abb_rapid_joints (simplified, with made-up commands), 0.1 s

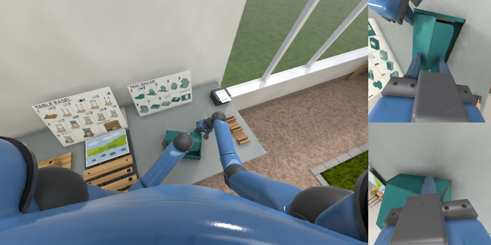R joints -8 14 73 30 -83 6, 514 -43 51, 1 50 -86, -2 -86 -50, 0. L joints -40 -7 121 -14 -97 -55, 391 20 165, 37 -1 -93, -93 2 -37, 43. Torso joints 778. Base. Camera 97 4 887, 50 3 -86, 7 -100 0
T_ROB_R: MoveAbsJ [-7.9,13.6,73.2,30.2,-82.8,6.2], v10, fine, tool0;
T_ROB_R: g_MoveTo 0.0;
T_ROB_L: MoveAbsJ [-40.3,-6.8,120.8,-13.5,-96.6,-54.5], v10, fine, tool0;
T_ROB_L: g_MoveTo 43.2;
Set_torso [777.7];
Set_base [0.0,0.0,0.0];

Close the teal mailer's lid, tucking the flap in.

T_ROB_L: MoveAbsJ [-43.3,-11.1,119.4,-17.4,-87.9,-50.4], v200, fine, tool0;
T_ROB_L: g_MoveTo 42.9;
Set_base [0.0,0.1,0.0];
